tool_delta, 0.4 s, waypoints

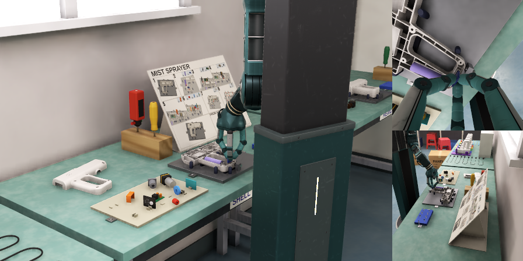R 114 608 1645, 1 100 -1, 78 -1 -63, 4, tips 0 -11 152, 8 5 152, -8 5 152. Base. Camera 674, 0 30 95, 100 0 0

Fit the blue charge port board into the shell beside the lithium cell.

R500500506500500500496t500509495i497493498m504492497 B500500500
